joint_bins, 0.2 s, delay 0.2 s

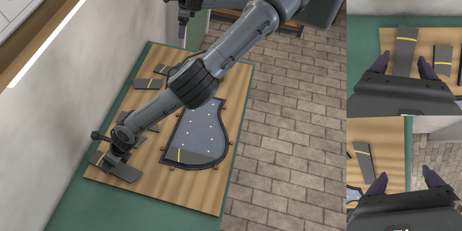R joints 21 -7 -29 74 66 -96 121, 502 -92 136, 3 3 -100, 40 -92 -2, 94. L joints 43 74 -98 73 -14 1 -86, 383 612 55, 36 2 -93, 5 -100 0, 76. Torso joints 583. Base. Camera -109 1064 1111, 31 -55 -78, -86 -51 3

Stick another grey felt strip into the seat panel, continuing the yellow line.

128 128 128 128 128 128 128 255 126 125 128 125 130 129 128 206 128 128 128 128
